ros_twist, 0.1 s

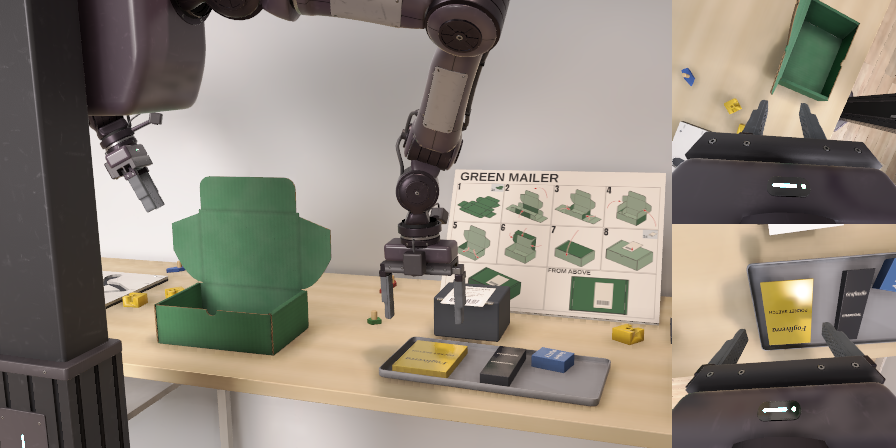R 314 -398 91, 5 -2 -100, -3 -100 2, 108. L 403 177 239, 9 -44 -90, -95 -32 6, 45. Base. Camera -894 -745 492, 91 37 -19, 37 -93 -3

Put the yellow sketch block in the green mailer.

right_twist: {linear: {x: 0.001, y: -0.023, z: -0.008}, angular: {x: 0.05, y: 0.10, z: -0.03}}
right_gripper: {position: 0.108}
left_twist: {linear: {x: 0.060, y: -0.036, z: 0.037}, angular: {x: -0.42, y: -0.56, z: -0.73}}
left_gripper: {position: 0.045}
cmd_vel: {linear: {x: 0.000, y: 0.000}, angular: {z: 0.00}}
